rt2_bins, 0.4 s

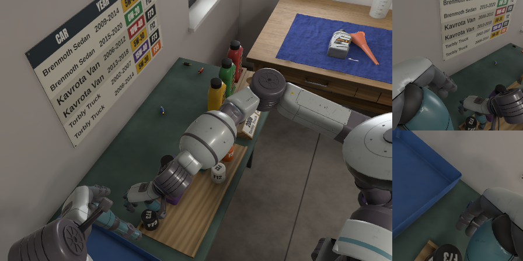R 735 328 114, 0 0 -100, 96 29 0, 83, tips 21 6 153, 30 109 155, 6 109 154. L 618 476 467, -19 -48 -86, -97 24 8, 119, tips 21 14 152, 30 -130 154, 6 -130 154. Camera 250 640 1132, 41 -52 -75, -82 -58 -4

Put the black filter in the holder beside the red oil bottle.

0 128 127 119 128 128 130 98 128 133 128 128 124 128 128 124 128 128 128 128 128 128 128 0 128 128 128 128 128 128 128 128 128
